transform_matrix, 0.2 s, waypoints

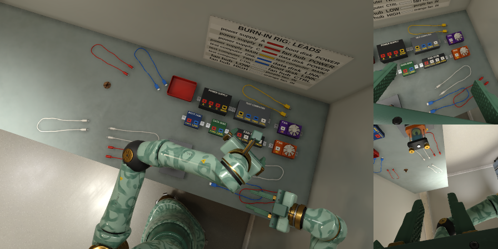R 474 61 469, -40 71 -58, -87 -49 0, 36. L 570 197 526, 57 0 -82, 0 -100 0, 110. Base. Camera 375 271 1272, 13 13 -98, 74 -67 1
right matrix: 0.281 -0.872 -0.401 0.474 -0.502 -0.490 0.713 0.061 -0.818 0.001 -0.575 0.469; gripper: 0.036
left matrix: 0.822 0.001 0.569 0.570 -0.001 -1.000 0.003 0.197 0.569 -0.003 -0.822 0.526; gripper: 0.110
base: 0.000 0.000 0.000

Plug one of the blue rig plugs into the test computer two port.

right matrix: 0.281 -0.872 -0.401 0.474 -0.501 -0.490 0.714 0.060 -0.819 0.001 -0.574 0.445
left matrix: 0.822 0.000 0.570 0.570 -0.002 -1.000 0.002 0.197 0.570 -0.003 -0.822 0.501
